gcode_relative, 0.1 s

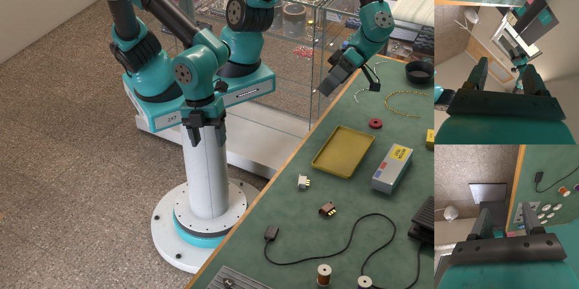R 654 -235 219, 24 1 -97, 66 73 17, 56. L 603 143 210, 30 -90 -33, 59 -9 80, 66. Camera 1705 -646 1183, -70 29 -66, 43 90 -6

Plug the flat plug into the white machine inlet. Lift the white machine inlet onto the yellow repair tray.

T1 G91 G1 X11.4 Y3.7 Z-6.9 A0.3 B1.9 C-0.6 S56.0
T2 G91 G1 X8.9 Y-7.1 Z-4.6 A4.3 B-5.5 C-7.5 S66.0
